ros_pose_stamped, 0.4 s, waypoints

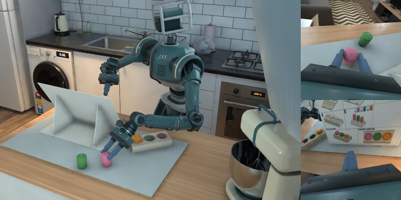R 454 -7 148, 53 63 -57, 77 -64 -1, 0. L 648 430 63, 81 10 -58, 12 -99 -1, 43. Base. Camera 1100 1521 869, -48 -77 -42, -85 52 1
right_pose: {position: {x: 0.4535, y: -0.0067, z: 0.1480}, orientation: {x: -0.804, y: -0.373, z: -0.418, w: 0.198}}
right_gripper: {position: 0.0000}
left_pose: {position: {x: 0.6485, y: 0.4303, z: 0.0633}, orientation: {x: -0.888, y: -0.050, z: -0.455, w: 0.031}}
left_gripper: {position: 0.0427}
base: {forward: 0.0000, left: 0.0000, turn_left: 0.000}

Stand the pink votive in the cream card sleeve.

right_pose: {position: {x: 0.4535, y: -0.0068, z: 0.1480}, orientation: {x: -0.804, y: -0.373, z: -0.418, w: 0.198}}
left_pose: {position: {x: 0.6220, y: 0.4270, z: 0.1129}, orientation: {x: -0.890, y: -0.024, z: -0.456, w: 0.018}}
left_gripper: {position: 0.0326}
